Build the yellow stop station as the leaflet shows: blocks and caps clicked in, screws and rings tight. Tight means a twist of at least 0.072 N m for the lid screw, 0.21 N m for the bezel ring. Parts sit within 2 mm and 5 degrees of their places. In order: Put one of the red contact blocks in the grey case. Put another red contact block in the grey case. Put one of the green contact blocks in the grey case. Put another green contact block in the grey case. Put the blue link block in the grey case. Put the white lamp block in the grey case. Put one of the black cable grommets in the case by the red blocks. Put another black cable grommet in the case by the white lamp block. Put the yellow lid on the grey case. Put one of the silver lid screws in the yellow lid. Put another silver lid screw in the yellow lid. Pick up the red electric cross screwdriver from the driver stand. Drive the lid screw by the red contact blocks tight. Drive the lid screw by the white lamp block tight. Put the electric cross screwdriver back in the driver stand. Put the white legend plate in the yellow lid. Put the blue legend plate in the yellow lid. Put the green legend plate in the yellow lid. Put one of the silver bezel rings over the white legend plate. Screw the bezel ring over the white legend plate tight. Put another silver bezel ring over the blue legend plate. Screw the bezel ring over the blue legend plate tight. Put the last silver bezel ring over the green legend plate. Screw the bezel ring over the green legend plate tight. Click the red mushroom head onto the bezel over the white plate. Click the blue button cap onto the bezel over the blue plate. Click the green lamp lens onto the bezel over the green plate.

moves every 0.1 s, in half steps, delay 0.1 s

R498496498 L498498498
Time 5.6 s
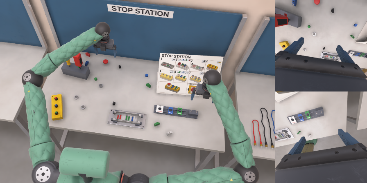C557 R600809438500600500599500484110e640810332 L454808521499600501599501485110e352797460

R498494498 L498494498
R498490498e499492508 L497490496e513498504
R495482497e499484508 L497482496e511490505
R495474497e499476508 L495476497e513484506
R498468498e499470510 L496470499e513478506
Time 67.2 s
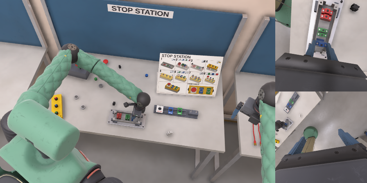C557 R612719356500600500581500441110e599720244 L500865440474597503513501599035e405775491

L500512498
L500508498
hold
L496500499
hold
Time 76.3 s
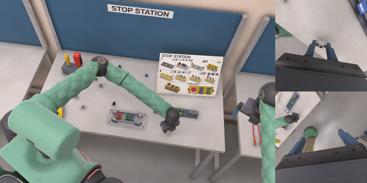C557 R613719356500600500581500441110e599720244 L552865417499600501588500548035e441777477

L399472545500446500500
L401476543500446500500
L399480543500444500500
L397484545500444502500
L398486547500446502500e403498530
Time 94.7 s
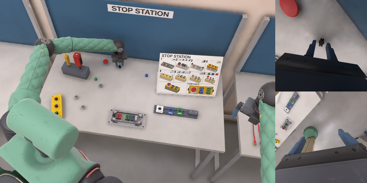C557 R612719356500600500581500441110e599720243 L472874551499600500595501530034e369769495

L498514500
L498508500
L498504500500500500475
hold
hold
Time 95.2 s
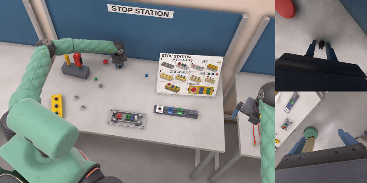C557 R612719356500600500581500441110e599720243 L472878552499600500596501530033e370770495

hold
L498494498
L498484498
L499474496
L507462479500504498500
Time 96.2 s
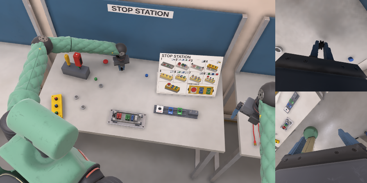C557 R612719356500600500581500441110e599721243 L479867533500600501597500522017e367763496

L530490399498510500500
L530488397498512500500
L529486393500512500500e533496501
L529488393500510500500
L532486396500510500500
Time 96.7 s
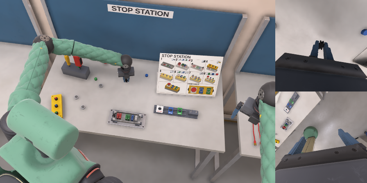C557 R612719356500600500581500441110e599720243 L488865505500600501599500512017e371762496

L531490394498512500500
L533488394498512500500
L531488394498512500500
L532486396500510500500e560502497
L533488392500510500500e566500497
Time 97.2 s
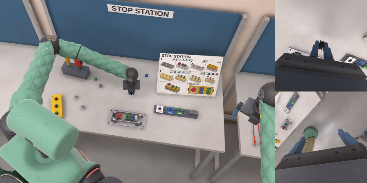C557 R613719356500600500581500441110e599720243 L498862476499600500600501501017e382762496

L535488392500512500500
L534492396498512500500
L534496398498512498500
L530504403500510498500
L523516420500508500500
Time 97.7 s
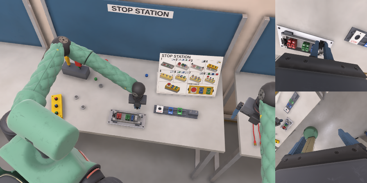C557 R613719356500600500581500441110e599720243 L509861448500600500600500491017e400765494

L516526443500508500500
L508526473
L499518492
L496512499
L496506501
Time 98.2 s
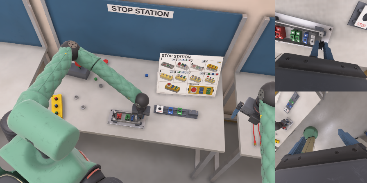C557 R612719356500600500581500441110e599720244 L512867437499600501599501487017e406770492

L498502500
L500500500
hold
hold
hold
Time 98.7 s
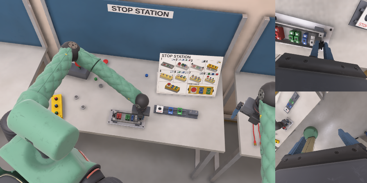C557 R613719356500600500581500441110e599720243 L512868438499600501599501487017e406770492

hold
hold
L498502498
L498506498
L498506498
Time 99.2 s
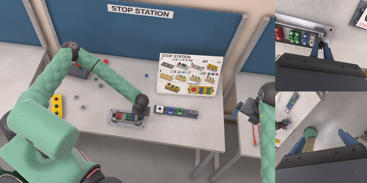C557 R612719356500600500581500441110e599720243 L512869437500600501599501487017e406771492

L498502500
L496500501
hold
L494498499
L495500497
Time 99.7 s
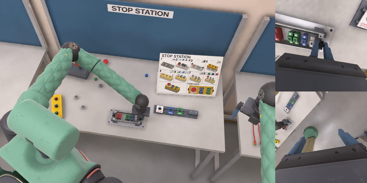C557 R612719356500600500581500441110e599720243 L512870438500600501599500487017e406771492

hold
L499500496
L500500498
L502500500
L500502500
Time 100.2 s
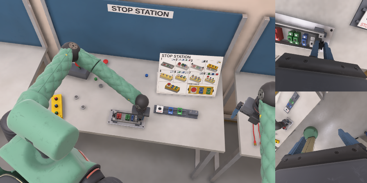C557 R612719356500600500581500441110e599720243 L512870438499600501599501487017e407771492

L496500501
L496502501
L496504499
hold
L496498499
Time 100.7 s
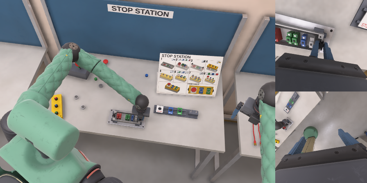C557 R612719356500600500581500441110e599720243 L512871438500600501599500487017e406772492

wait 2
L498504498
L498512498e515508494
L498512498
L496510499
hold
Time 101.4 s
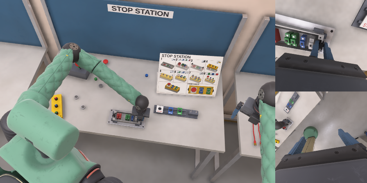C557 R612719356500600500581500441110e599720243 L512873438500600501599500487017e407772491

hold
hold
L496496499500498500515
L498496498500498500504
hold
hold
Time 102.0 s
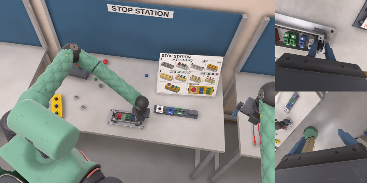C557 R612719356500600500581500441110e599720243 L512874437500600501599500488021e407773491

L496494501
L496478501
L496462499
L498456498
L494458499
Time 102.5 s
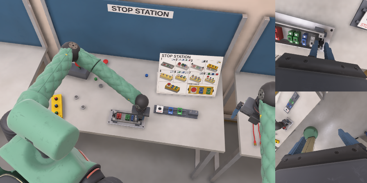C557 R612719356500600500581500441110e599720243 L512868437500600501599500487021e406769492

L474458504
L447458508500498500540
L419466514500494500540
L401478516500492500540e419484514
L389488518500492500540e407486511
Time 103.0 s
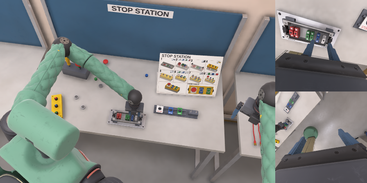C557 R612719356500600500581500441110e599720243 L496859440500600501600500491061e389763496

L389494516498494500527e400488508
L389494514498492502500
L393492513500492502500
L391492516500494500500
L385494519500492500500
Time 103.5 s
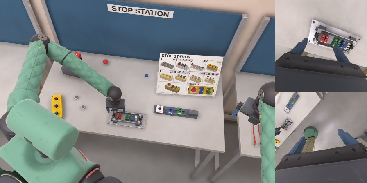C557 R612719356500600500581500441110e599720243 L466857444500600500600500498088e358760495

L388494520500492500500e386488480
L388494520500494502500e387484476
L392494520500494502500e389486470
L391496518500492500500e385488460
L390494520500492500500
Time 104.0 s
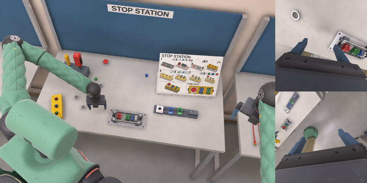C557 R612719356500600500581500441110e599720243 L436856449500600501600500505088e324756486

L392496520500492502500
L393496517500492502500
L391496518500494500500
L391496518500494500500
L394496519500492500500
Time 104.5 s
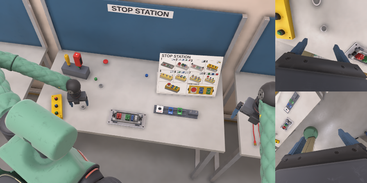C557 R612719356500600500581500441110e599720243 L407855454500600501599500511088e290754466

L390494520500492500500
L391494518500492502500
L393498517500492502500
L396506519500492500500
L415518514500494500500e449494427
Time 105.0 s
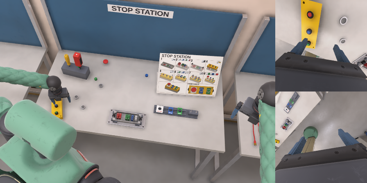C557 R612719356500600500581500441110e599720244 L378855459500600500598500519088e264750437

L437528509e472500458
L466530505500498502500e495504491
L488528500e508502515
L502516500
L500508498
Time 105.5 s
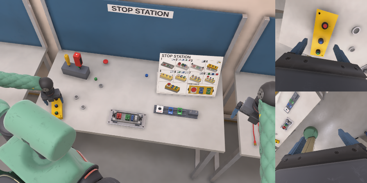C557 R612719356500600500581500441110e600720244 L370862460499600500598501521088e261750432

hold
hold
hold
hold
hold
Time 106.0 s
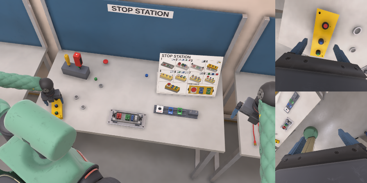C557 R612719356500600500581500441110e599720244 L369863460499600500598501521088e261750432

hold
L502498500
hold
L500498498
hold
hold
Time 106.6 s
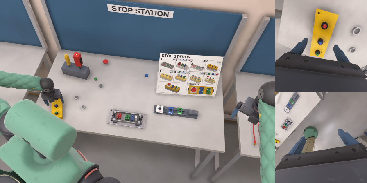C557 R612719356500600500581500441110e599720244 L370863460499600500598501521088e261750432

hold
L498510498
L496524499
L496542499
L498552498
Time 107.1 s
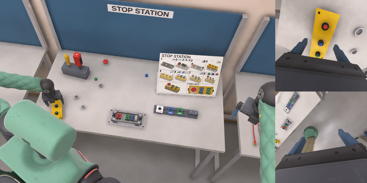C557 R612719356500600500581500441110e599720244 L369868460499600500598501521088e263750436

L498542498
L499526496
L497512496
L498504498
L500500498
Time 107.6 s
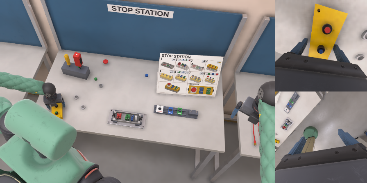C557 R612719356500600500581500441110e599720244 L369876460499600500598501521088e266751440

hold
hold
L498498500500500498469
hold
hold
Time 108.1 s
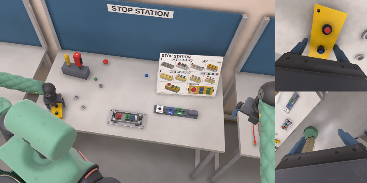C557 R612719356500600500581500441110e599720244 L369876460500600500598500521076e266751439

L499498496
hold
L500498498
L500496500
L500486498
L504474497
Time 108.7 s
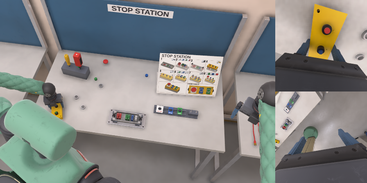C557 R612719356500600500581500441110e599720244 L369876460500600500598500521068e266751439

L523462495500492500500
L547456491500484502500
L579462485500476502500
L600472482500470500500
L610478478500470500500
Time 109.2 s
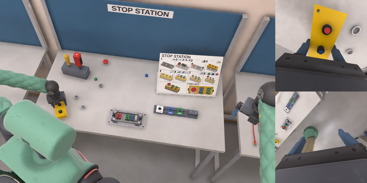C557 R612719356500600500581500441110e599720244 L383867458499600500594501535068e274753450

L608482480500470500500
L608484480500468498500
L608484480502470498500
L608482478502470498500e617518582
L608484478500468500500
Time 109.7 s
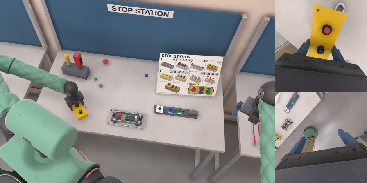C557 R612719356500600500581500441110e599720243 L413863453499600500580500560068e301758474

L609484482500468500500
L609484482500468498500
L606486481500470498500e620520549
L604488481500470500500e628518544
L608486480500468498500e628520536
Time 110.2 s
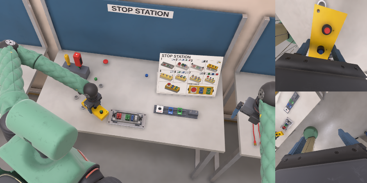C557 R613719356500600500581500441110e599720243 L443859449499600500558501581068e334764489

L610486478500468498500e627524528
L608486478500470498500e622518523
L604486481500470498500
L604490481500468500500
L598498482500470500500
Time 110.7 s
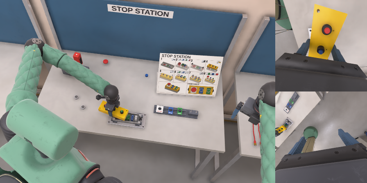C557 R613719356500600500581500441110e599720243 L474857444499600499531501595068e366769495

L579512485502474498500
L555522490502480498500
L525524494500490498500e544518494
L506516499
L496510499
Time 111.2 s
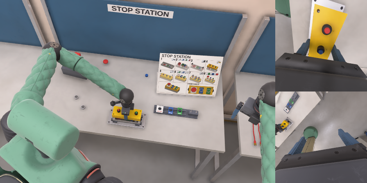C557 R613719356500600500581500441110e599720243 L490861441499600499514501599068e380774494

L496506499
L498502498
L498500498
hold
hold
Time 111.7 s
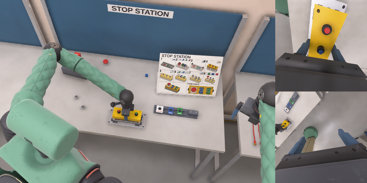C557 R612719356500600500581500441110e599720243 L490863441500600499514501599068e380775494

hold
hold
hold
hold
L496496499
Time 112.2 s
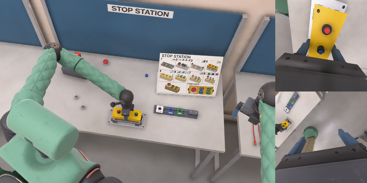C557 R612719356500600500581500441110e599720243 L490863441500600499514501599068e380775494

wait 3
L496506501500498500500
L494516501
L496514499
L498504500
L498498502
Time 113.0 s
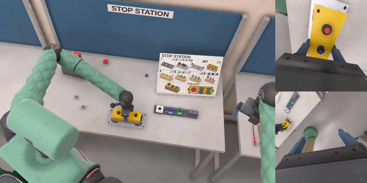C557 R612719356500600500581500441110e599720243 L490866441500600499513501599068e380777494

L494498501
L493498497
L495500497
L497500496
L500500498
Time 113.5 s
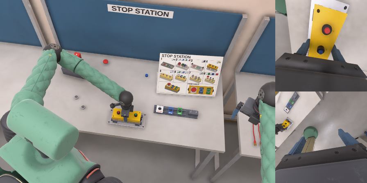C557 R612719356500600500581500441110e599720243 L489866441500600499513501599068e380777494

L500502498
L498506498
L496506501
L496504501
hold
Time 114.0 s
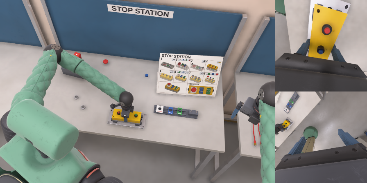C557 R612719356500600500581500441110e599720243 L489868441500600500513500599068e380778494

hold
hold
L498500498
L498498498500500500514
L498496498500500500512
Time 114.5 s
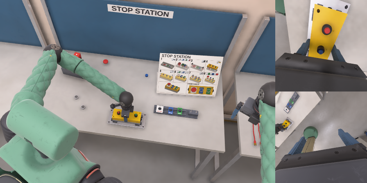C557 R612719356500600500581500441110e599720243 L490868441500600500513500599068e380778494

hold
hold
hold
L496486501
L496476501
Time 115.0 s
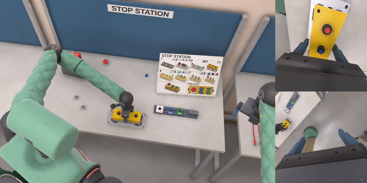C557 R612719356500600500581500441110e599720243 L490867441500600500513500599080e380778494

L498468500
L502464500
L522462501
L545464504
L576472507e578486497
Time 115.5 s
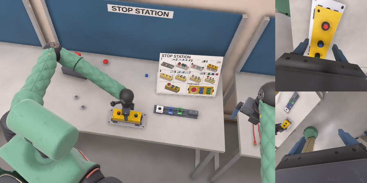C557 R612719356500600500581500441110e599720243 L493859441500600500513500599080e384774494

L596484510500500500460
L607492511500500500460
L604496509500500500460
L604498509500500498460
L602498510502500498478
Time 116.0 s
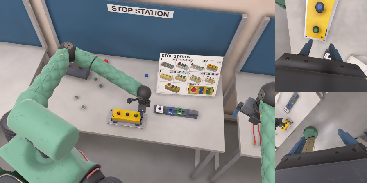C557 R613719356500600500581500441110e599720243 L520856444499600499513501599040e408774491

L605498511
L603498511
L603498511
L606496509
L607496511
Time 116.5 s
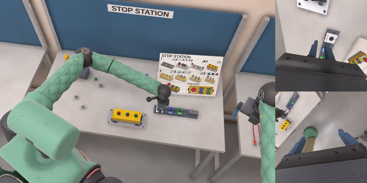C557 R612719356500600500581500441110e599720243 L550856448499600499513501599024e433775482

L605496513
L605496511
L606496509
L604500507
L600506508
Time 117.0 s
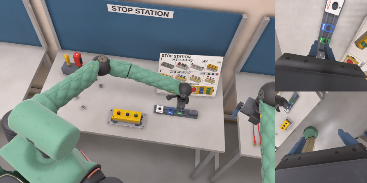C557 R613719356500600500581500441110e599720243 L580856451499600499513501599024e458776466

L582518506
L557530506
L527532504
L507526503
L496516503
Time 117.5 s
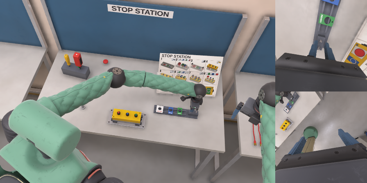C557 R613719356500600500581500441110e599720244 L597863452499600499513501599024e472780452

L494506501
hold
L496498499500500500500
hold
hold
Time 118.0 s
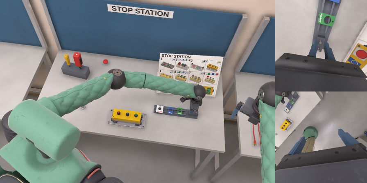C557 R612719356500600500581500441110e599720243 L597865453499600500513500599024e472780452

hold
hold
hold
L494494501
hold
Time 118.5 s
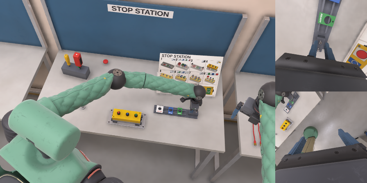C557 R612719356500600500581500441110e599720244 L597865453499600500513500599024e472780452

hold
hold
L497504496
L497510496
L497512496
L496508499
